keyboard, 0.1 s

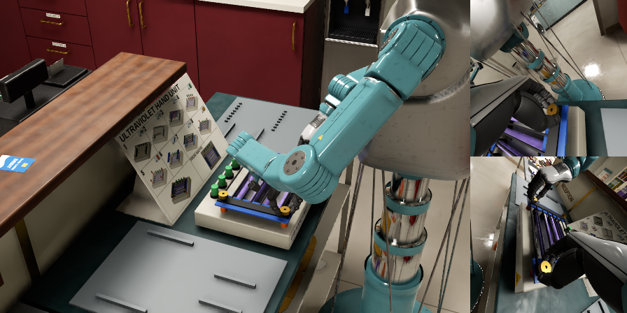R 211 953 1393, 1 100 0, -88 1 -47, 24, tips 13 28 124, 24 66 125, 6 66 125. L 110 952 1163, -1 100 -1, -96 -1 -27, 23, tips 16 -29 124, 23 -67 125, 6 -67 125. Base. Camera 1070, -1 56 83, 100 2 0

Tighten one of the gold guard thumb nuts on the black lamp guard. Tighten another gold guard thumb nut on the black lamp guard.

R> w1 q12 L> q12 x1
